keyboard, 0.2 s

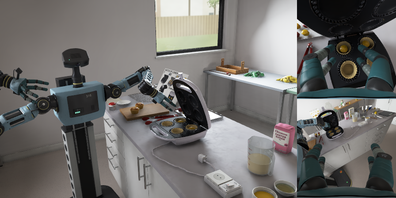R -545 294 1116, 91 41 7, -2 22 -98, 112, tips 19 -66 131, 19 66 131, -19 66 131, -19 -66 131. L 122 513 1454, 73 67 14, 20 -2 -98, 53, tips 19 35 131, 19 -35 131, -19 -35 131, -19 35 131. Base. Camera 700, -1 30 95, 100 5 0

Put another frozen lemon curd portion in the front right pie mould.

R> d1 L> a11 r8 w29 j3
